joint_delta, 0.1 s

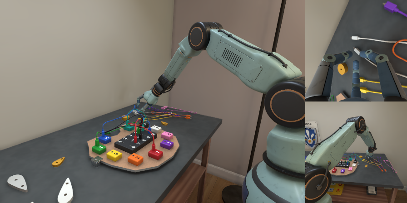R joints 27 47 78 75 26 83, 668 -256 803, 66 8 -75, -74 -9 -67, 22, tips 0 -19 147, 17 9 147, -16 9 147. Torso joints 189. Base. Camera 34 569 1143, 53 -80 -27, -83 -56 3

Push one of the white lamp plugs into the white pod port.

R500510486495507501500t500500500i500500500m500500500
